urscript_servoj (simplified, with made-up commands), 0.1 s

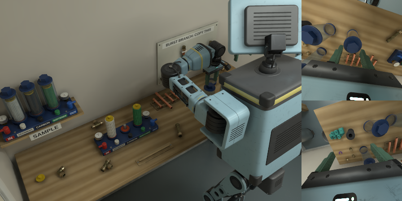R joints 108 65 -87 112 -82 98 -131, 402 -331 270, 0 1 -100, 0 100 1, 110. L joints 99 3 -85 93 89 -95 91, 377 -66 216, 1 0 -100, -2 100 0, 52. Torso joints 509. Base. Camera -504 876 1190, 64 -39 -67, -54 -84 -2
right: servoj([1.8919, 1.1285, -1.5245, 1.9611, -1.4298, 1.7134, -2.2940])
right: rq_move(0)
left: servoj([1.7202, 0.0553, -1.4881, 1.6299, 1.5493, -1.6517, 1.5900])
left: rq_move(134)
set_torso([0.509])
set_base([0.000, 0.000, 0.0000])

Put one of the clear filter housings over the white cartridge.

left: servoj([1.7144, 0.0588, -1.4921, 1.6355, 1.5438, -1.6476, 1.5829])
